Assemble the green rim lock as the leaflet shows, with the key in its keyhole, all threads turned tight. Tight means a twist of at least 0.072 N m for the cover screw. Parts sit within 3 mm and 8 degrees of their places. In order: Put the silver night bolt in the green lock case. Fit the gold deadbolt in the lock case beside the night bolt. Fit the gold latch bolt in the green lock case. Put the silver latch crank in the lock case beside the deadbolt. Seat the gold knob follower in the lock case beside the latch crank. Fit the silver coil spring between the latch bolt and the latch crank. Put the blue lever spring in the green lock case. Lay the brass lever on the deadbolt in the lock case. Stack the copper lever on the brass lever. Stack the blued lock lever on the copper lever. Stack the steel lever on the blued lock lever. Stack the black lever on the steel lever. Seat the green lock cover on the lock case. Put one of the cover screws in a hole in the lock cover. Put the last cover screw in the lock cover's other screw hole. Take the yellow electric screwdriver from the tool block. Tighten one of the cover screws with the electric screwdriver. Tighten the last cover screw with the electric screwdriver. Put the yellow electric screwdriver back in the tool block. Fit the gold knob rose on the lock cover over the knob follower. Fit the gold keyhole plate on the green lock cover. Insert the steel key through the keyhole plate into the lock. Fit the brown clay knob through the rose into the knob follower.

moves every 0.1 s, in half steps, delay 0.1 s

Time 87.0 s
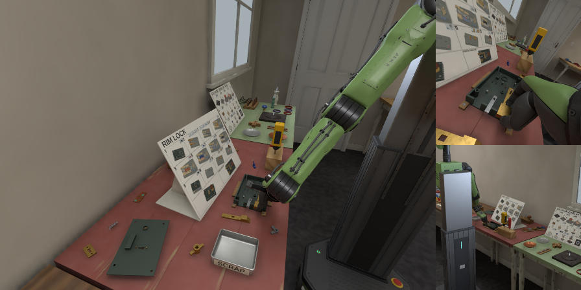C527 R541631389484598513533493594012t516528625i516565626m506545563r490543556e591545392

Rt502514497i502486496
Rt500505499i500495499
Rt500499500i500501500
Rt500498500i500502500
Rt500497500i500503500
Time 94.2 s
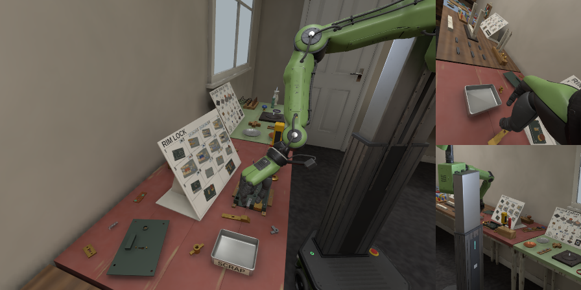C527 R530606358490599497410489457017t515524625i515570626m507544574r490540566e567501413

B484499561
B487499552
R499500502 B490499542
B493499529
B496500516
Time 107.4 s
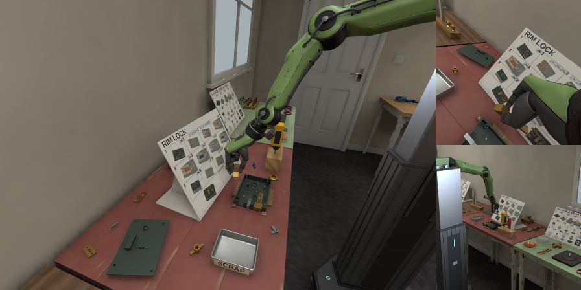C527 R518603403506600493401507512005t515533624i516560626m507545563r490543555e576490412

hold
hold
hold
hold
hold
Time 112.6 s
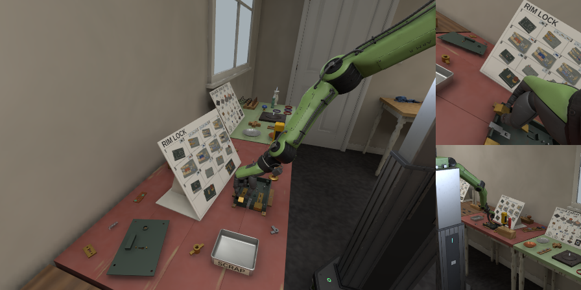C527 R525626395495599491406498535005t515533624i516560626m507545563r490543555e591520408

Rt504518494
hold
hold
R503500499
R504502498
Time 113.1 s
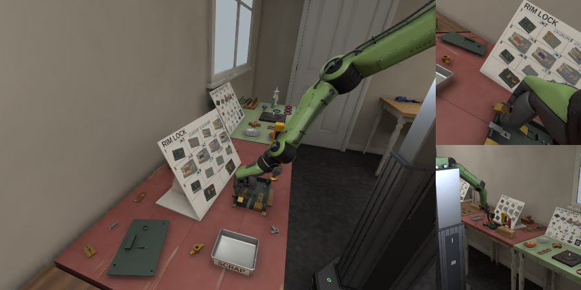C527 R526626395495600492406498535005t517532625i516560626m507545563r490543555e591520408

R501502498t501518494
R500502500
R499502502
R499502502
R499502502
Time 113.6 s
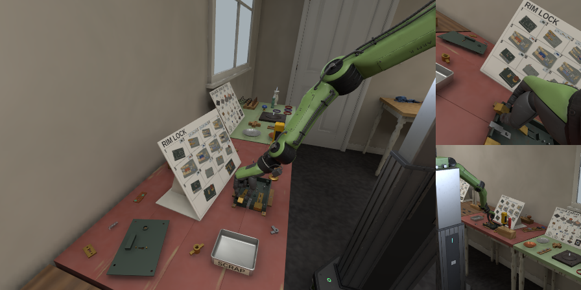C527 R525627395495600492406498535005t517532625i516560626m507545563r490543555e592521408

R503502499
hold
R504500498
hold
R501502498
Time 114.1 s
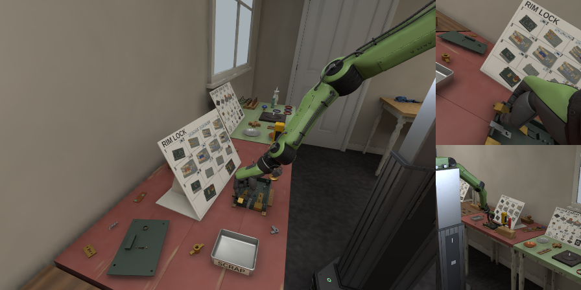C527 R526627395495600491406498535005t517532625i516560626m507545563r490543555e592521407

Rt500518494
R499500502
R499500502
hold
R502502501
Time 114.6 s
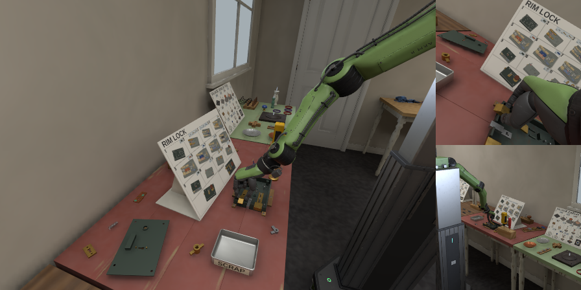C527 R525628395495600492406498535005t516533624i516560626m507545563r490543555e592522407

R502504501
R500504500
R501504498
R501504498
hold
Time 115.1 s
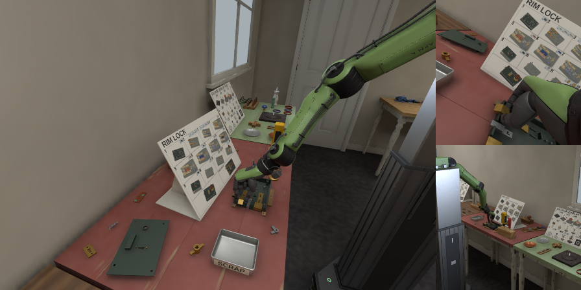C527 R525629395495600491406499535005t515533624i516560626m507545563r490543555e593523406

R502500501
R502500501
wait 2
Rt501513496i502486495
Rt500505499i500495499
R502500501500500500500t500499500i500501500
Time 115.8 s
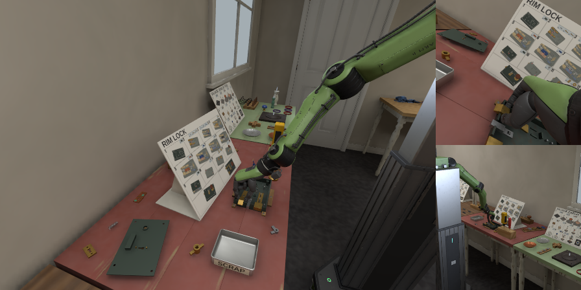C527 R525629395495600492406499535005t515532624i516560626m507545563r490543555e593523406

Rt500498500i500502500
Rt500497500i500503500
Rt500496500i499504500
Ri499506500m500499505r500498504
Rt500499500i499507500m500499504r500499505
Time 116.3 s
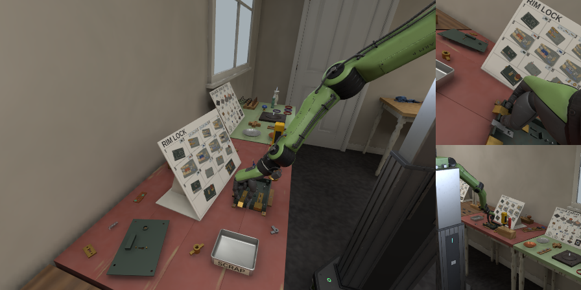C527 R526629395495600491406499535011t515528625i516562626m507545563r490543555e593523406

Ri499507500m500499507r500500506
Rr500499506
Ri498506500m499501504
R498496503m499500502r500498504
R498490503m500500502
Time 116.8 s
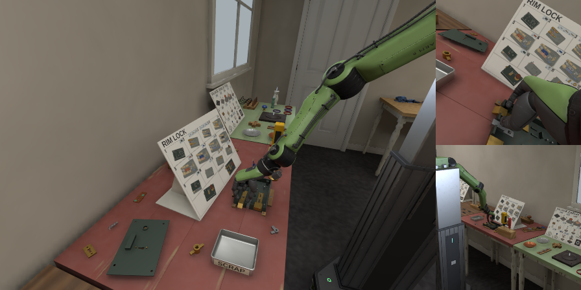C527 R526629395495600491406499535013t515527625i515566625m506544571r490540565e593523406

R498480503m500500502r500500501
R500474500501500503500i499503501m500500502
R501470498i500499501m500500502
R503470499i501496500
R503480499
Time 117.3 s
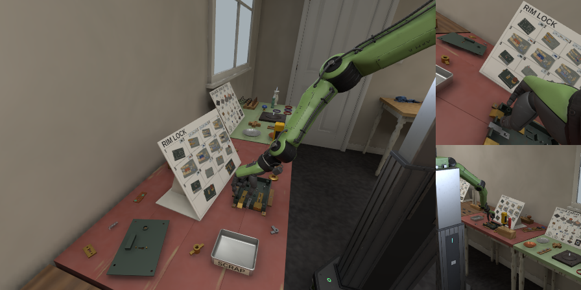C527 R525624395494599492406497535014t515527625i514570626m506544574r490540566e590516411

hold
hold
hold
R503498499500502500500t500498500i500501500
R505498499
R510498499500502500500
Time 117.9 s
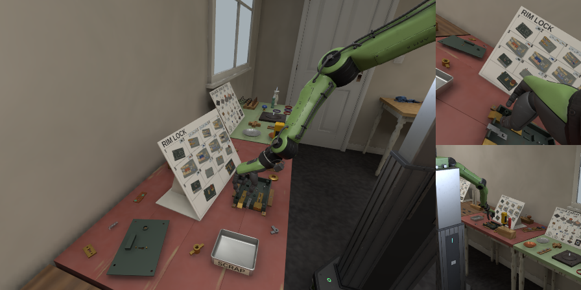C527 R526622395494599492407497536015t515526625i515568625m506544574r490540566e589515411

R516500500500504500500
R526500499501506498500
R536500498501508498500
R558498496501514498500
R576496495504518498500
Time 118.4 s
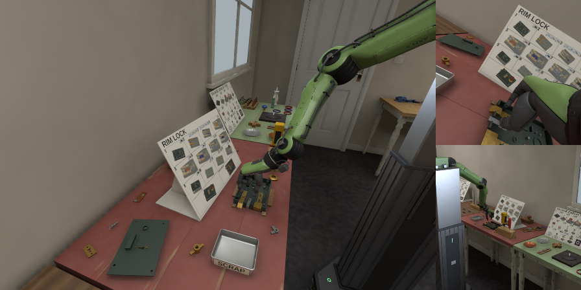C527 R532622395494600493409497541015t515525625i515568625m506544574r490540566e591513414

R574496496504518498500
R557498498501512498500
R531500499
R512500500500502500500
hold
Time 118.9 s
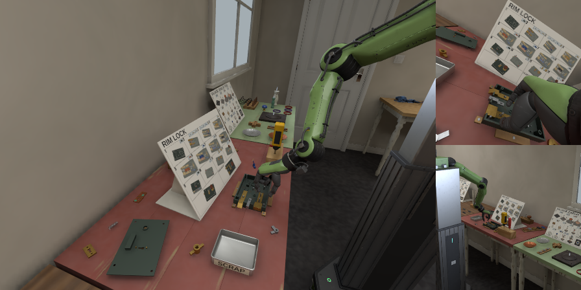C527 R545621394495600495414498550015t515525625i515568625m506544574r490540566e594512418

hold
R503500499500500500500
hold
R500500500 B501500505
B502500519
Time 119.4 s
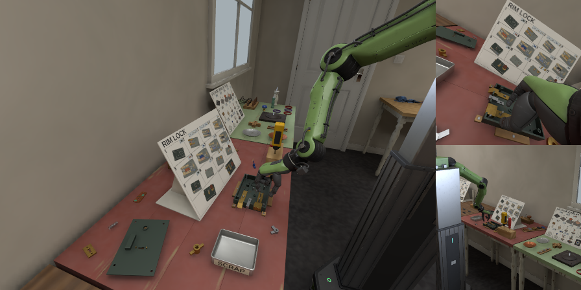C527 R546621394495600495414498551015t515525625i515568625m506544574r490540566e594513418

R499500497 B504500538
B505500553
R501500494 B506500558
B506500552
B504500536
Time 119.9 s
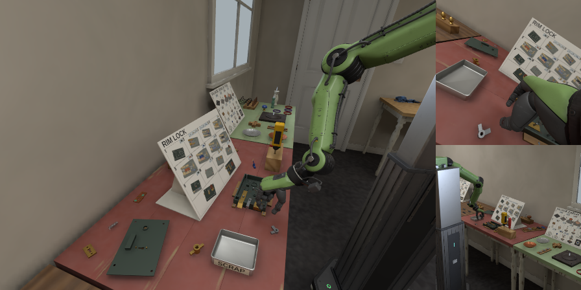C527 R543621367495600494407498535015t515525625i515568625m506544574r490540566e587513399

hold
R500500507
hold
hold
hold
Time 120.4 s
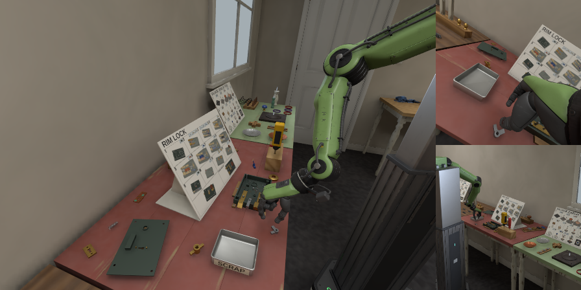C527 R543621364496600494406498533015t515525625i515568625m506544574r490540566e586513396

hold
hold
hold
R511512501501504498500
R523526500502506497500
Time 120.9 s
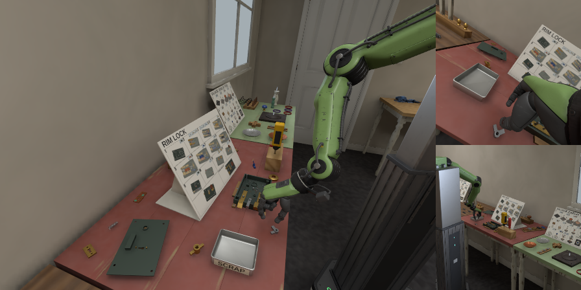C527 R544622364496600494406498534015t515525625i515568625m506544574r490540566e587514396

R535542499505510496500
R537550500507514495500
R527548502507510495500
R510534499505504496500
R500522500
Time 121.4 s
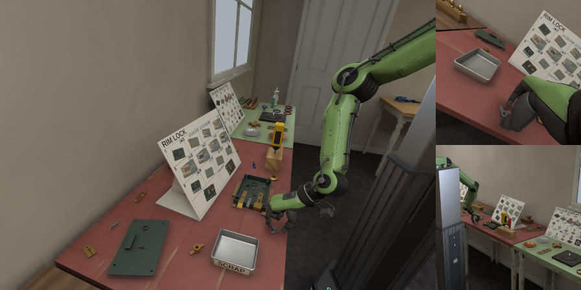C527 R551632364499600499409500541015t515525625i515568625m506544574r490540566e595525392

R501514498503500499500
hold
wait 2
Rt500499500
Ri499500500
hold
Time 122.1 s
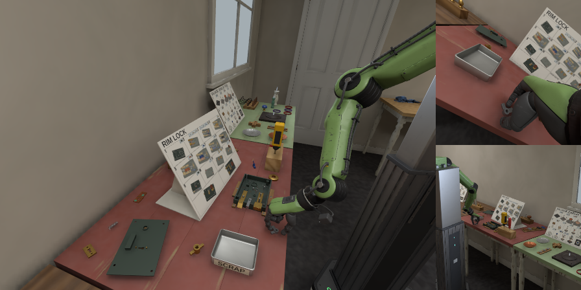C527 R551634364500600501409500541014t515526624i515568625m506544574r490540566e596527391

hold
Rt500505500i500495500
hold
Ri501495500
Rt501505500i501494500
R500502500t500504500i501494500
Rt500504500i501493500
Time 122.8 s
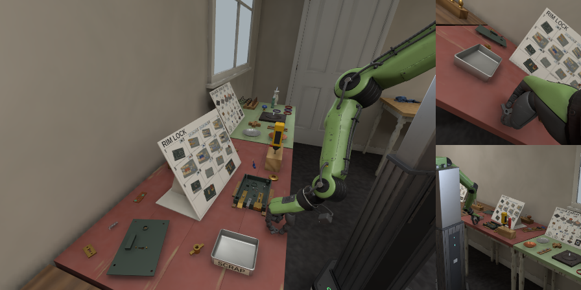C527 R550634364500600501409499541005t515533625i515562626m506544574r490540566e596526391

Rt500504500i501492500
Rt500503499i500494498
Rt501507497i502491496m500500498r500500498
Rt501510496i502489495m500500497r500500497
R503500499m500500497r500500497
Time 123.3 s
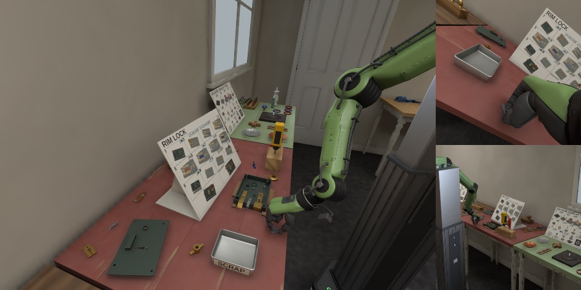C527 R550634364500600501409500541003t515534624i516559625m506544573r490540564e596527391

R503496499t501510497i501491497m500500497r500500497
R500490500499500502500m500500497r500500497
R500482500m500500497r500500497
R500476500500500504500
R502474501m500500497r500501497
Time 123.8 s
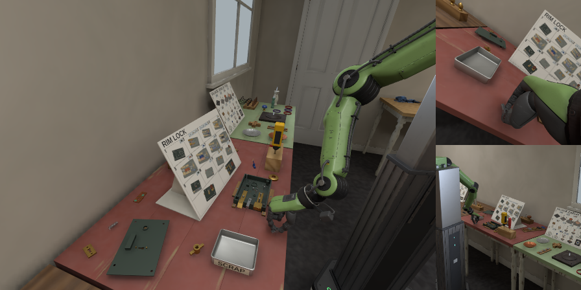C527 R551630364498600500409498541002t515535624i516559625m507544568r490540559e594524393

R502478501
R500488500499500502500
Rm500500497r500501498
hold
hold
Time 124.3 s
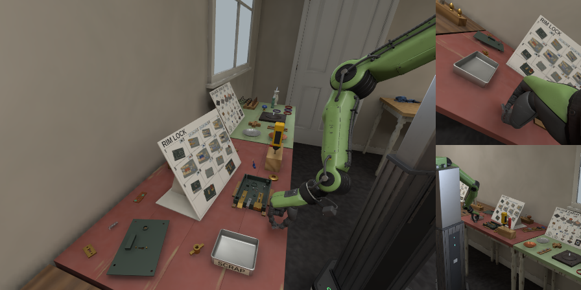C527 R550628364497600500409498541002t515535624i516559625m507544564r490542556e593522394

R501500498m500501498r499501499
R503500495500502500500
R503500490502504501500
R504502484502506501500
R507502476501508503500
R507502467502512504500
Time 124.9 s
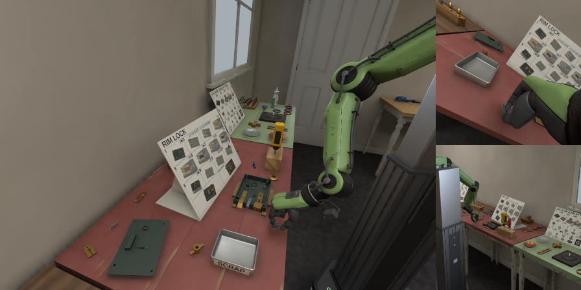C527 R551628361496600501411496545003t515535624i516559625m507545563r489543555e594524392

R510502441503520506500
R514500418503528506500
R516496399503534506500
R518494395506536506500
R517488394505538503500
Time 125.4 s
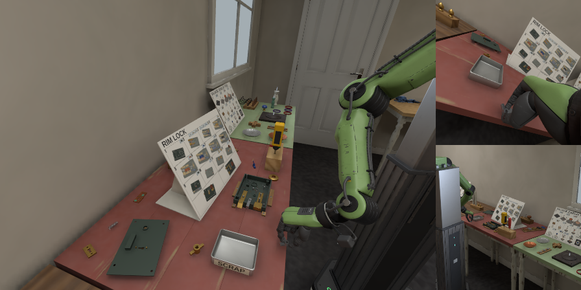C527 R554628343491600504422491562003t515535624i516559625m507545563r489543555e599536375

R514484395503538502500
R511480396503538502500
R510476398503536499500
R510474402503536499500
R507472412504532498500
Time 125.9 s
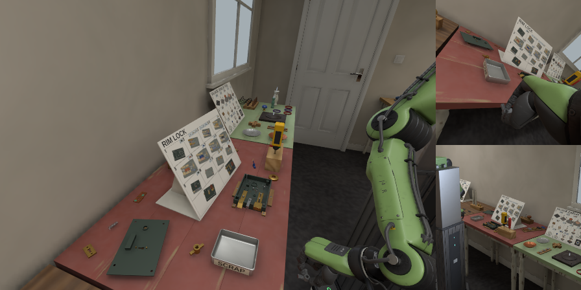C527 R558623314493599511450487585003t515535624i516559625m507545563r489543555e602542345

R504474433503526499500
R504480454501518498500
R503490479500510500500
hold
hold
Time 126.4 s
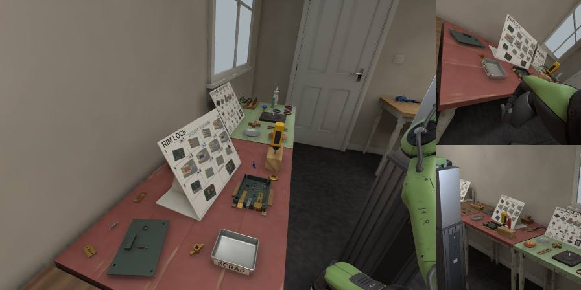C527 R559619304496599513463487592003t515535624i516559625m507545562r489543555e603539331

hold
hold
B502500496
B505500490
B509500481
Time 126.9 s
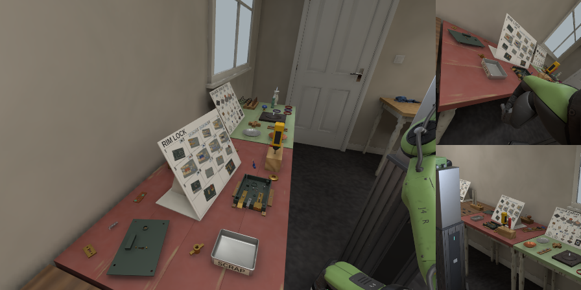C527 R559619305496599512463487592003t515535624i516559625m507545562r489543555e602539331

B513500474
R498500499 B517499466
B521499459
B524499453
B527499447
